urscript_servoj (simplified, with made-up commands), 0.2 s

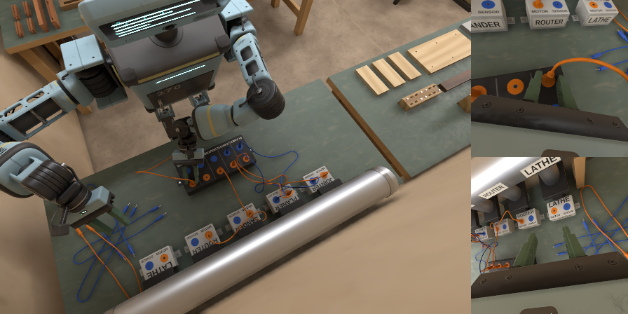R joints 119 76 -77 117 -94 73 -133, 517 -346 262, 53 20 -82, 0 -97 -24, 46. L joints 121 -6 -118 114 34 -77 116, 419 -114 68, 69 -28 -67, -39 -92 -1, 27. Torso joints 422. Base. Camera 725 -94 935, -34 19 -92, 45 89 2
right: servoj([2.0836, 1.3182, -1.3464, 2.0381, -1.6321, 1.2666, -2.3215])
right: rq_move(148)
left: servoj([2.1128, -0.1064, -2.0589, 1.9969, 0.6019, -1.3463, 2.0258])
left: rq_move(192)
set_torso([0.422])
set_base([0.000, 0.000, 0.0000])

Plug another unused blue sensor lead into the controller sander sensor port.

right: servoj([2.0057, 1.3465, -1.3508, 2.0132, -1.4863, 1.1969, -2.1274])
left: servoj([2.1237, -0.1014, -2.0438, 2.0287, 0.6141, -1.3706, 2.0307])
